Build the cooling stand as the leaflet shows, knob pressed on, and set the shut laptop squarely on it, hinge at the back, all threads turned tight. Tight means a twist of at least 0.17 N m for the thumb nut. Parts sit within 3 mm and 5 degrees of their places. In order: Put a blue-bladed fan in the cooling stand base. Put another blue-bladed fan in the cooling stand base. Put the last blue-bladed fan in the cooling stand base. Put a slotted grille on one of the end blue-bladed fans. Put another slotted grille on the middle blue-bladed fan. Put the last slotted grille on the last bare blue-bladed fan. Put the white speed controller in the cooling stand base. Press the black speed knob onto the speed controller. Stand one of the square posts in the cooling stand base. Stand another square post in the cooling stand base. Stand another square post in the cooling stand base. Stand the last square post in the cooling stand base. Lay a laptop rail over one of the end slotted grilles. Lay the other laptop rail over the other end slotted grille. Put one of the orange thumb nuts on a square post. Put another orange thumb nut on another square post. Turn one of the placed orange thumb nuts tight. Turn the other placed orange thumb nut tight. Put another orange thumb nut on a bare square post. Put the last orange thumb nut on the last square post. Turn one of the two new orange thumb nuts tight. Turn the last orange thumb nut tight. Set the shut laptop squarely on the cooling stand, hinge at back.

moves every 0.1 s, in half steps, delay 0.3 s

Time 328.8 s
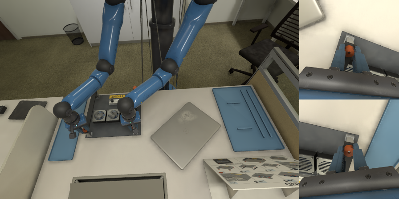C556 R395691329500600500410500456022e427640402 L465691331500600500402500478022e516637392

R500498500500502500535
hold
hold
R500496500500498500500 L500496500
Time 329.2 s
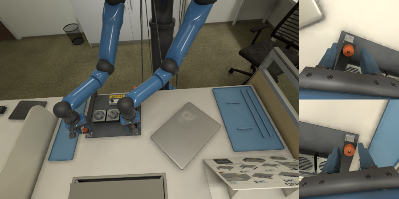C556 R395691329500600500410500457049e427640402 L464691332500600499402500479061e516637393

R500476504498490499500 L503478499
R502456508498478499500 L509460496502494501500
R504464516498456499500 L532464489502480504500
R506480522499434497500 L553482480504466505500
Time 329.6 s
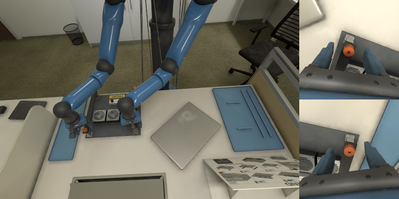C556 R395691329500600501410500457070e427640402 L464691332500600500402500479070e516637393

R507492525499426497500 L563508474505460503500
R506498522498426499500 L562526473505462503500
R505502524498426499500 L545544482503474502500
R505500524497426498500 L524550491502486501500
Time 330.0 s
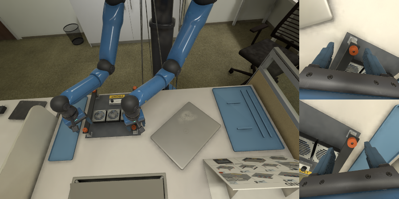C556 R395684332501600499429500430070e427642404 L471684329498600501407498465070e520638391

R504500525497426498500 L508530498
R504500525497426501500 L502508501500498500500
R504504525497426501500
R505506524496426500500 L502500501
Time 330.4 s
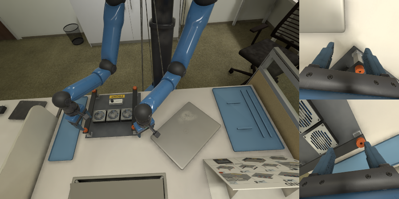C556 R397684337503600498478499402070e428645408 L481693325495600504416498446070e526640390

R505512524496426500500
R506514522496430500500
R504510514498456499500
hold
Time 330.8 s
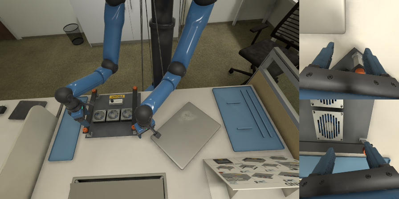C556 R398685343504600497535496406070e429649413 L481694325495600504416498445070e526641391

hold
hold
B500500503
B500501512
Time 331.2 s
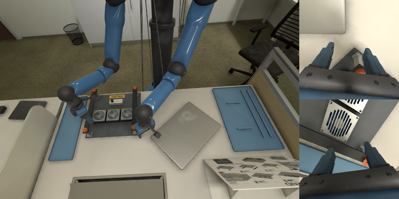C556 R398687346505600497564494424070e430650416 L481694325495600504416498445070e526641391

B500503525
B500505538
B500507549
B500508558
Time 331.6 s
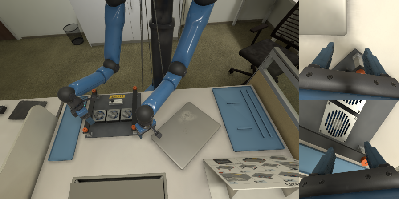C556 R400687344506600497565494424070e431650415 L483694325496600503417498444070e528641391

B499509565
B499510570
B499510573
B499509573
